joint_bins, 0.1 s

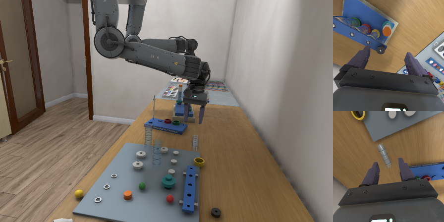R joints 1 7 -19 84 -46 -80 -15, 376 -127 128, 0 0 -100, -98 18 0, 52. L joints -14 -6 25 112 3 -97 -4, 310 386 222, 0 0 -100, -42 91 0, 94. Torso joints 710. Base. Camera 375 -958 428, -13 94 -31, 99 16 6

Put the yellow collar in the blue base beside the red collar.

127 128 132 127 133 129 133 144 128 128 128 128 128 128 128 255 128 128 128 128
